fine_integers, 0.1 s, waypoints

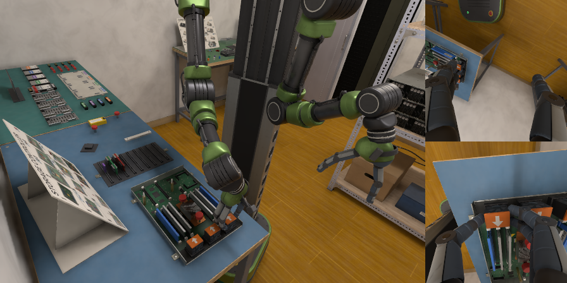R 409 161 44, 5 -1 -100, 94 -33 5, 38, tips 0 -27 144, 12 28 147, -12 28 147. L 256 426 229, 19 -26 -95, 5 97 -25, 126, tips 0 75 145, 12 -74 147, -12 -74 146. Base. Camera 919 346 702, -73 -38 -57, -51 86 7
40917,16135,4449,25290,17933,549,3754,0,-2659,14387,1152,2825,14717,-1152,2785,14745,25579,42579,22858,337,29241,-3860,12610,0,7471,14532,1152,-7412,14654,-1152,-7381,14638,0,0,0

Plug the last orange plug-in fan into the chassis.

40921,15832,7070,25265,17933,584,3954,0,-2559,14287,1151,2825,14617,-1152,2785,14645,25709,42648,22794,339,29247,-3849,12610,0,7406,14562,1151,-7408,14629,-1151,-7374,14645,-23,20,2
